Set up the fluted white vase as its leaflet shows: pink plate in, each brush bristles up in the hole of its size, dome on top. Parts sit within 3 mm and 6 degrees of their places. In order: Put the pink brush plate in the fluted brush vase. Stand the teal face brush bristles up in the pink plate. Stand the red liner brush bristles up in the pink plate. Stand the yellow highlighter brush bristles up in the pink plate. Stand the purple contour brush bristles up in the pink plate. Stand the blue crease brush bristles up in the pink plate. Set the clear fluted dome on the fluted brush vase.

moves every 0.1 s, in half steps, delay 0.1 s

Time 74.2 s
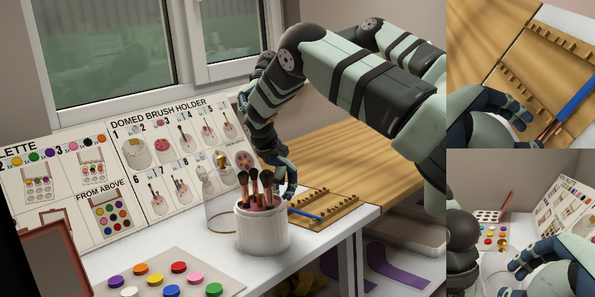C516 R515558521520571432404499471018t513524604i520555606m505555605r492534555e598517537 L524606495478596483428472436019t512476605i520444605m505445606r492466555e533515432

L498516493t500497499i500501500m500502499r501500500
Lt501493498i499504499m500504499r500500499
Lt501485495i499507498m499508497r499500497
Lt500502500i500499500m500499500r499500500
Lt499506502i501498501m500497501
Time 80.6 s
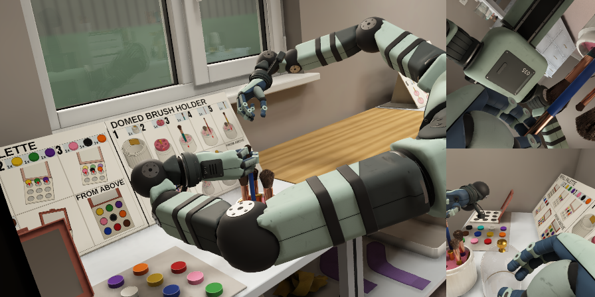C516 R515558521520571432404499471018t513524604i520555606m505555605r492534555e598517537 L505564452556501583417502556006t513471604i520453606m505452605r491463547e503566375

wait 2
L502520499
L502542499
L502556499
L502556499
L503552497
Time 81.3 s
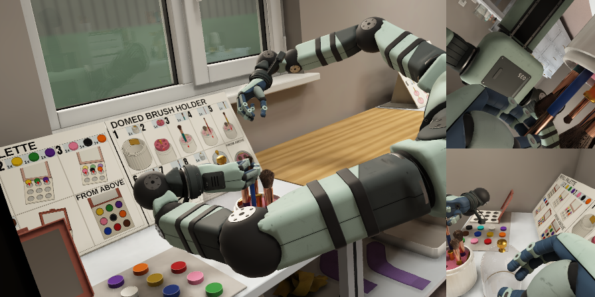C516 R515558521520571432404499471018t513524604i520555606m505555605r492534555e598517537 L504573452556501583417502556006t513471604i520453606m505452605r491463547e504571376

L503544497499500502500
L502532499
L502520499
L502508499
L502502499
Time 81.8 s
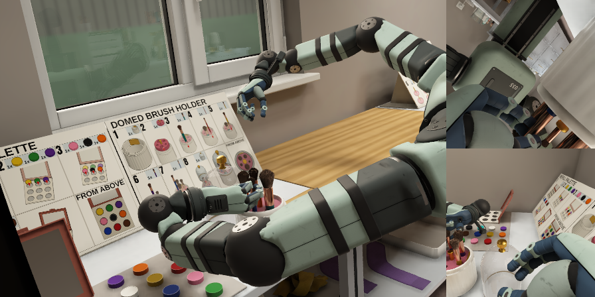C516 R515558521520571432404499471018t513524604i520555606m505555605r492534555e598517537 L504582452556501583417501556006t513471604i520453606m505452605r491463547e505574377

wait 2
Lt501494498i499504499m500503499
Lt501500500i501500500m500501500
Lt500501500i500499500m500499500
hold
Lt501500500i499499500m500498500
Lt501501500i500498500
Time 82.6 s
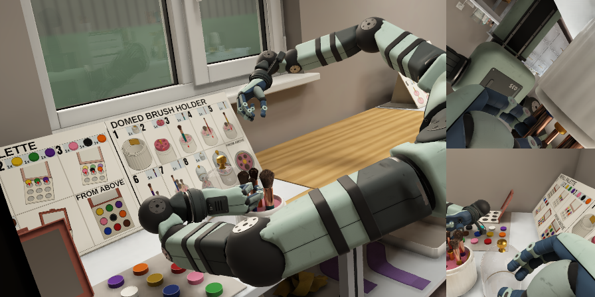C516 R515558521520571432404499471018t513524604i520555606m505555605r492534555e598517537 L504582452556501583417501556010t512473605i520451606m505451605r491463547e505574377

Lt501504500i500496500m500496500
hold
Lt500502500i500496500r500501503
Lt500499500r500502505
L497498491i500499500r500502505
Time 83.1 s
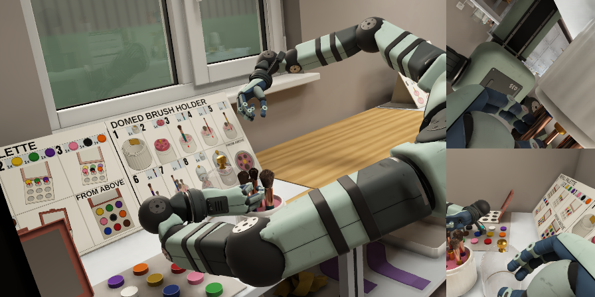C516 R515558521520571432404499471018t513524604i520555606m505555605r492534555e598517537 L505582452556501583417501556017t513476605i520446606m505447605r491465549e505574377

L488498478t500499500r500502505
L481496471495492496500r500501504
L478488475485480489500
L476478484472468483500
L475468501461458476500r500500501
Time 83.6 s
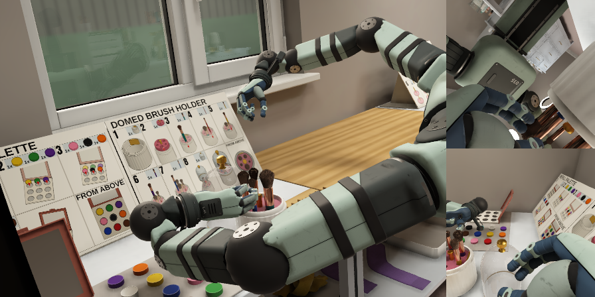C516 R515558521520571432404499471018t513524604i520555606m505555605r492534555e598517537 L499580447546507589411513544016t513475605i520446606m505447605r491466555e504571369

L477464514456454472500
L478462525458454473500e489392467
L480464532460456473500e497388470
L482468540458452473500e505392476
L483468549454450472500e512396489
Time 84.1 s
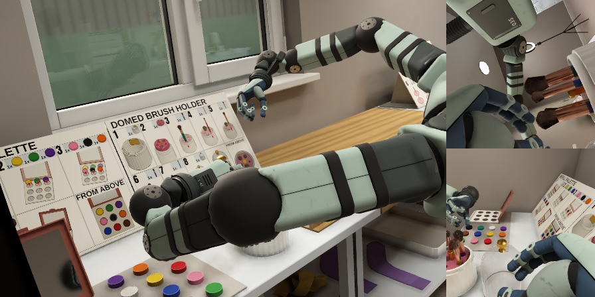C516 R515558521520571432404499471018t513524604i520555606m505555605r492534555e598517537 L492571454513535593410544496016t513475605i520446606m505447605r491466556e503544361

L487470557452448471500e516398503
L489468564450448470500e519404514
L491470564452448473500
L494472567452448473500
L498476568452448471500
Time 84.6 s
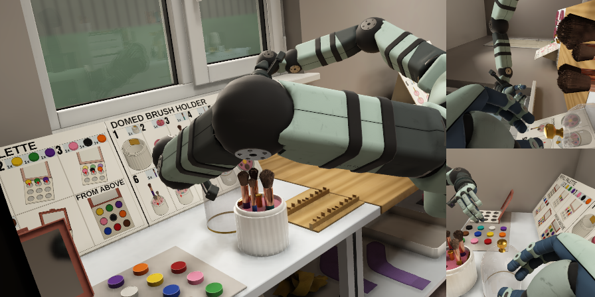C516 R515558521520571432404499471018t513524604i520555606m505555605r492534555e598517537 L487565470488571569440550438016t513475605i520446606m505447605r491466556e508520365

L501478567452448471500
L504480564452448471500
L506482562452448471500
L510488557452448471500
L510496549454450472500
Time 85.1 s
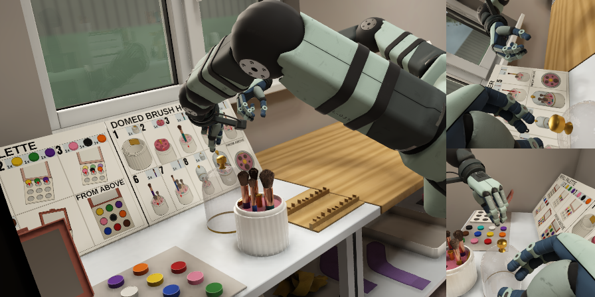C516 R515558521520571432404499471018t513524604i520555606m505555605r492534555e598517537 L488562485488596526489525404016t513475605i520446606m505447605r491466556e517503386

L510506535459454475500
L510514522465460479500
L508522509479476487500
L504524499491490495500
L499516496
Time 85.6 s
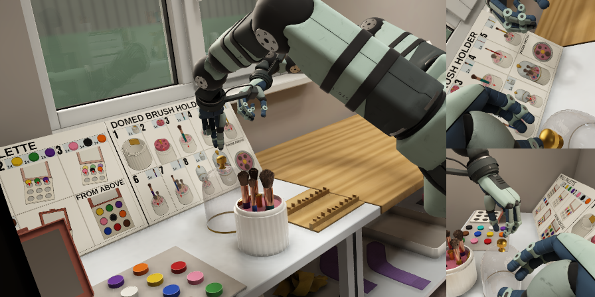C516 R515558521520571432404499471018t513524604i520555606m505555605r492534555e598517537 L490566490500600500519500402016t513475605i520446606m505447605r491466556e522501402

hold
hold
Li500501500
L503500497t500503500i500497500m500497500
L501504496t500507500i500494500m500493500
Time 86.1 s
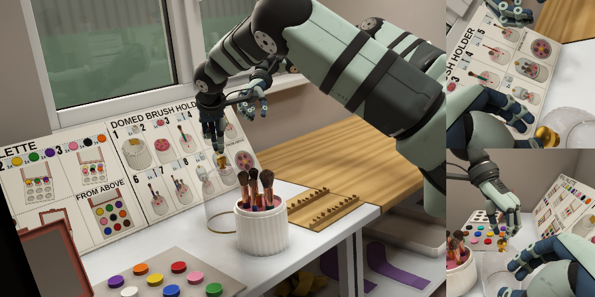C516 R515558521520571432404499471018t513524604i520555606m505555605r492534555e598517537 L490567490500600499519499402017t513475605i520446606m505446605r491466556e522501402

L501504498t500509500i500491500m500491500
L501504498
L502506499
L502510499
L501518498
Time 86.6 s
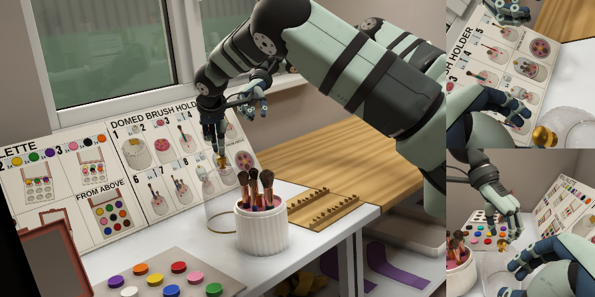C516 R515558521520571432404499471018t513524604i520555606m505555605r492534555e598517537 L490569490500600500519500402034t513484605i520437606m505437605r491466556e522502403

L501522498
L501524498
L502522499502500501500
L503514497
L501504496
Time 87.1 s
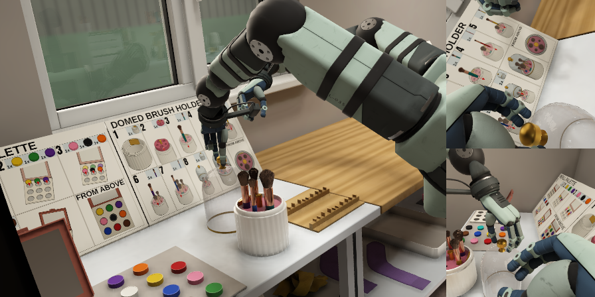C516 R515558521520571432404499471018t513524604i520555606m505555605r492534555e598517537 L490575490500600500519500402034t513484605i520437606m505437605r491466556e520504403

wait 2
Lt500497500i500504500m500502500
Lt500494500i500507500m500505500
Lt500494500i500507500m500505500
Lt500495500i499508499m500506500
Lt499500500i499508499m500506500
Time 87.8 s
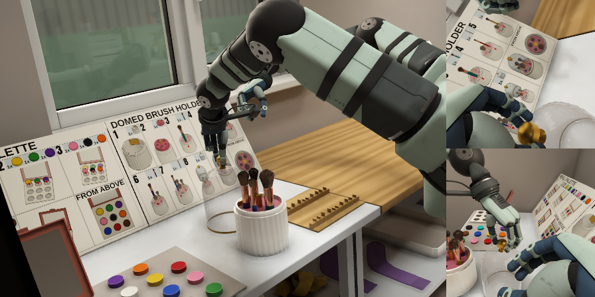C516 R515558521520571432404499471018t513524604i520555606m505555605r492534555e598517537 L490575490500600500519500402024t513479605i520444606m505442605r491466556e520504403

Lt500501500i500507500m500506500
Li500501500m500506500
Lm500506500
Lm500504499
Lt501490498i499507498m500504498r500500499
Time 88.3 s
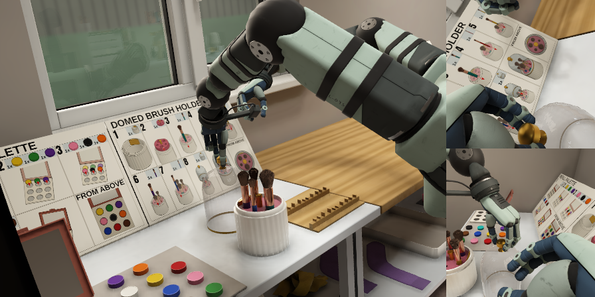C516 R515558521520571432404499471018t513524604i520555606m505555605r492534555e598517537 L490575491500600500519500402020t513481605i520448606m505449606r491466556e520504403

Lt501483495i499510497m499506496r500500497
Lt501487497i499508498m499504498
Lt501486496m500505497
Lt501485496i498508498m500506497r500500498
Lt501484496i498509497m500507497r500500498
Lt501484496r500500498
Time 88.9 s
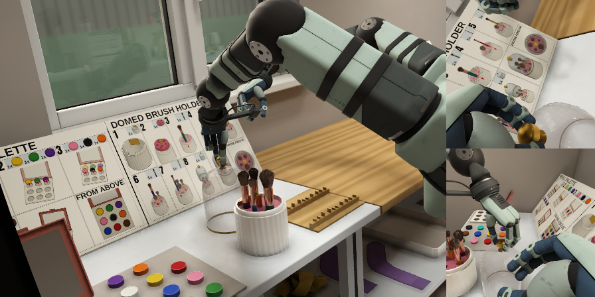C516 R515558521520571432404499471018t513524604i520555606m505555605r492534555e598517537 L490575490500600500519500402017t513479604i520450606m505449605r491466551e520504403

Lt501483496r500500498
L501496496t502482495i499510497r500500498
L501484496m500508497r500499498
L501468498r500499498
L499446498t502481494i497510496m499509496
L497428497r500499499
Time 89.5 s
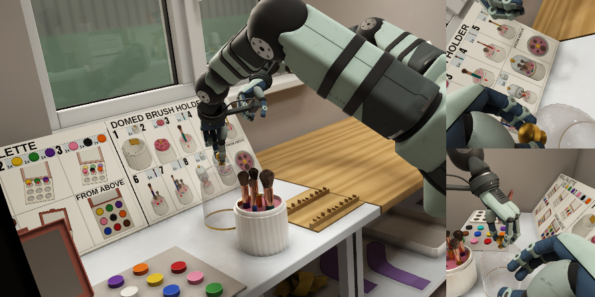C516 R515558521520571432404499471018t513524604i520555606m505555605r492534555e598517537 L490569490500600500519500402017t512479604i521450606m506449606r491465548e522502402

L496412493t502479493i497511495m499510495r500499499
L497400491t502478493i498512495
L502396486r500499499
L508394480
L516398469
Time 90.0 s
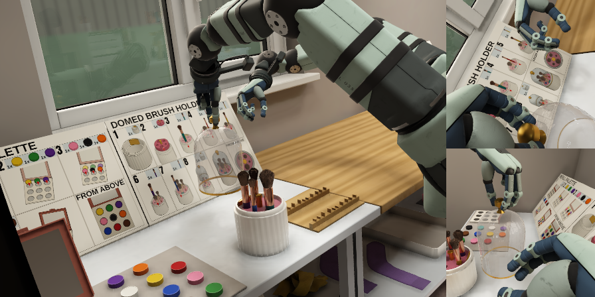C516 R515558521520571432404499471018t513524604i520555606m505555605r492534555e598517537 L490544488500600500518500402016t512479604i521450605m505449605r491464547e529494400

L524406461
L533422454e522474461
L542436444
L547452435
L553464428
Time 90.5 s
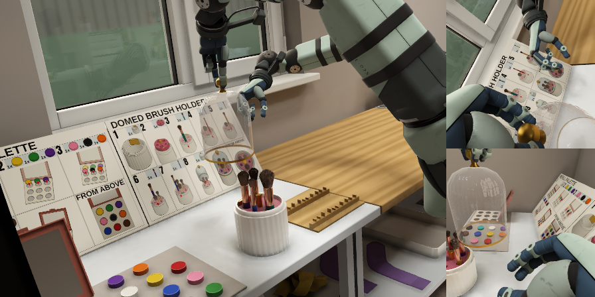C516 R515558521520571432404499471018t513524604i520555606m505555605r492534555e598517537 L499525476499600500518501402016t512479604i521451605m505449605r491464547e536486387

L551480428
L542490436
L530498449
L517502463
L509510478
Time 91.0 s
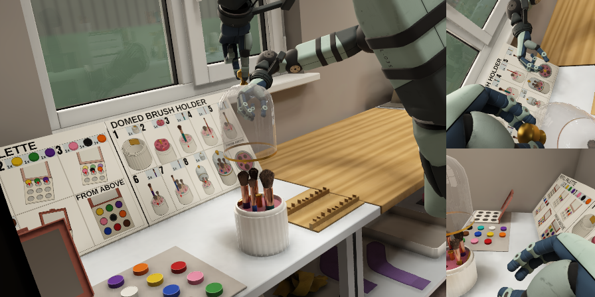C516 R515558521520571432404499471018t513524604i520555606m505555605r492534555e597518537 L508523461499600500519501402016t512479604i521451605m505449605r491464547e542483371

L503514489t504478493
L501510496
hold
L502498499
hold
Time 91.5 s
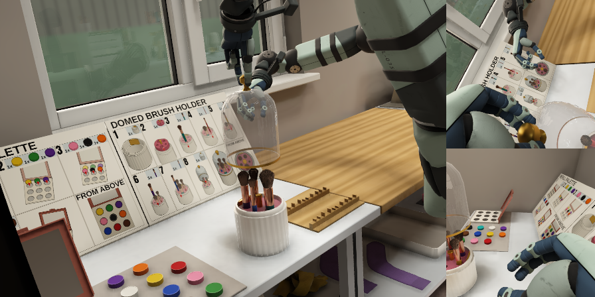C516 R515558521520571432404499471018t513524604i520555606m505555605r492534555e598517537 L509525460500600500519500402016t513479605i521451605m505450605r491464547e541484370

hold
hold
L502510499497500497500
L502522501493500496500
L502536501492500498500
L501546498
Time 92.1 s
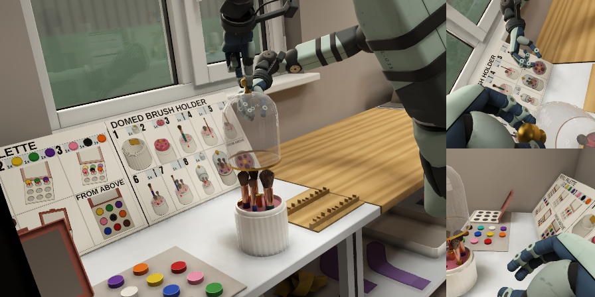C516 R515558521520571432404499471018t513524604i520555606m505555605r492534555e598517537 L509529460501600497518497402016t513479605i521451605m505450605r491464547e541484371

L501552496
L501552496t502478493i497512496m499508497
L503552497
L502550499
L502544499
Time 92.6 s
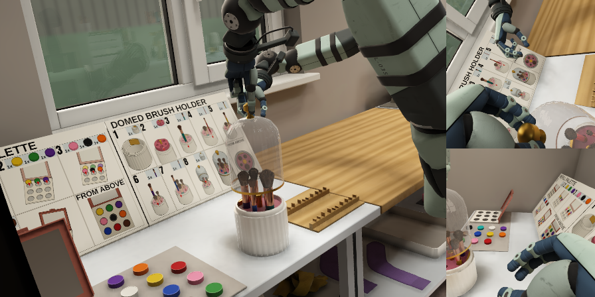C516 R515558521520571432404499471018t513524604i520555606m505555605r492534555e598517537 L509542460501600496518496402017t513479605i520450606m505450605r491464547e536486371

L501534496
L501520496
hold
hold
hold
